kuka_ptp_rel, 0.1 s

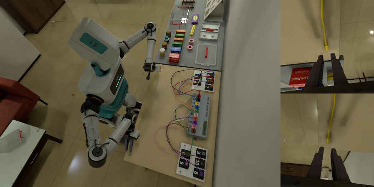R joints 111 53 -132 139 -104 103 -1, 281 -375 56, -3 -62 -79, 100 -7 3, 20. L joints 105 49 -125 136 -105 105 -5, 310 352 54, 3 61 -79, -100 2 -3, 20. Torso joints 311. Base. Camera 594 -500 1129, -28 45 -85, 95 28 -17

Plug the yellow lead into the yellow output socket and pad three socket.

R: PTP_REL {A1 -0.42, A2 -0.60, A3 -0.06, A4 -0.27, A5 0.01, A6 0.12, A7 0.21}
R: GRIP(19.0)
L: PTP_REL {A1 -0.23, A2 -0.20, A3 -0.24, A4 -0.01, A5 -0.33, A6 0.04, A7 0.05}
